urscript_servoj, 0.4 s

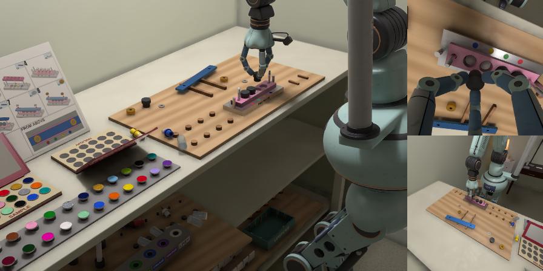R joints 8 20 125 2 27 -89, 370 -54 95, 1 0 -100, 18 98 0, 23, tips 0 -19 146, 17 10 147, -17 10 146. Torso joints 277. Base. Camera -527 1275 779, 56 -66 -50, -77 -64 -1
servoj([0.1383, 0.3490, 2.1880, 0.0368, 0.4646, -1.5589])
rq_move(213)
set_thumb([0.000, -0.019, 0.146])
set_index([0.017, 0.010, 0.147])
set_middle([-0.017, 0.010, 0.146])
set_torso([0.277])
set_base([0.000, 0.000, 0.0000])

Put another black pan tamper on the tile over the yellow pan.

servoj([0.0954, 0.3630, 2.2346, 0.0400, 0.4084, -1.5206])
rq_move(239)
set_thumb([0.000, -0.013, 0.143])
set_index([0.008, 0.003, 0.142])
set_middle([-0.010, 0.006, 0.142])
